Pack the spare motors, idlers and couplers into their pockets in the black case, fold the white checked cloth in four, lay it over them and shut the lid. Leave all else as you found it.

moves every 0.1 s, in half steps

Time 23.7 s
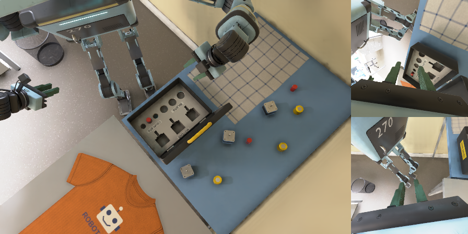C571 R372713353535572560587500450024e282681349 L499712363444583509558546433045e541696429

L626532451491480489500
L622540444488478489500
L613546436487478490500
L605550426486478489500
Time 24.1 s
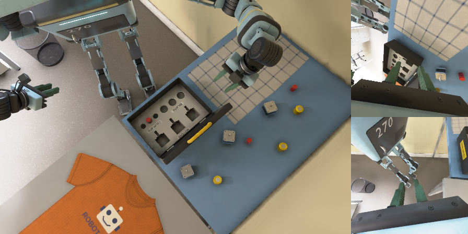C571 R372713353535572560587500450024e282681349 L525719351449586494570538439045e540697426

L595558417485478486500
L584562411485476483500
L571564405487474479500
L558564401491474475500e473502436
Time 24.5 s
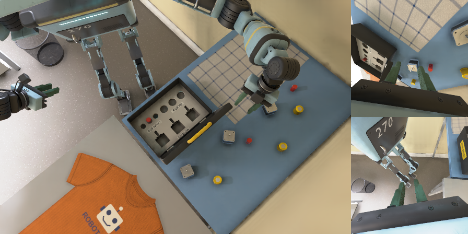C571 R372713353535572560587500450024e282681349 L544730332460589477583524449045e536699414

L540560405494476472500
L527552416498478470500
L516542433501482473500
L510532449501486479500
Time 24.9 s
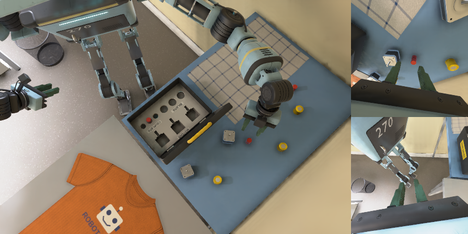C571 R372713353535572560587500450024e282681349 L550740314481594471592507462045e530698400

L506522467502490486500
L504514482503494491500
L503508491
L501506499500500497500
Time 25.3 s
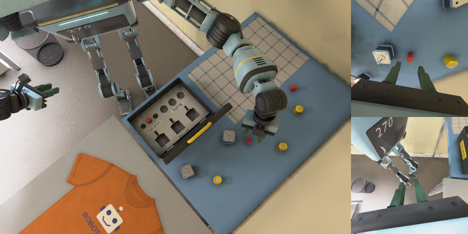C571 R372713353535572560587500450024e282681349 L550743309489595471594501467045e526698396

hold
hold
hold
hold
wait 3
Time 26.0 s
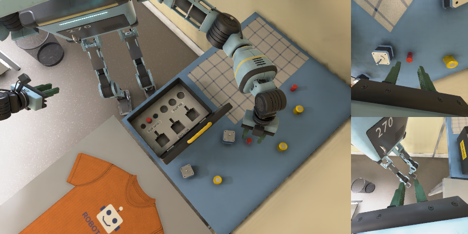C571 R372713353535572560587500450024e282681349 L550743309490595471594500466045e526698396

L497516500
L496530499
L496536499
L499534499
